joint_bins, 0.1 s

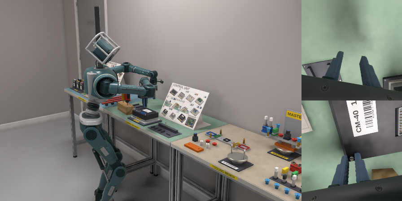R joints 83 12 -88 101 -97 92 -26, 383 27 91, 0 0 -100, -91 -41 0, 14. L joints 94 44 -98 93 -88 83 -132, 501 216 104, 1 -1 -100, -1 -100 1, 35. Torso joints 406. Base. Camera -132 -2459 880, 21 94 -28, 98 -22 0

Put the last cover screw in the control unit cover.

128 128 128 128 128 128 128 53 128 128 128 128 128 128 128 81 128 128 128 128
